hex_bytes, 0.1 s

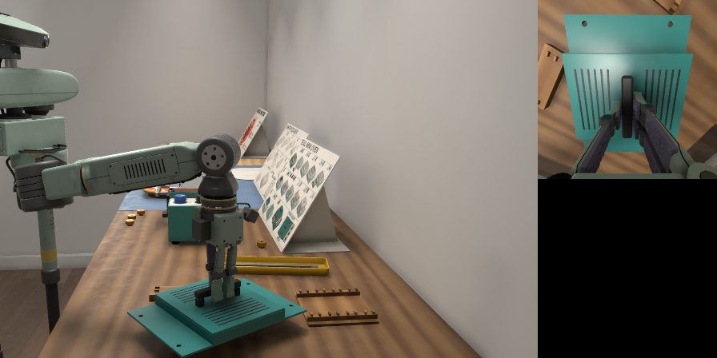R -84 384 887, 0 100 0, 65 0 -76, 15. Base. Camera 473, 0 20 98, 100 -2 0

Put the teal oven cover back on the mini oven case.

88D72577A7ED7F47A1F10800800800
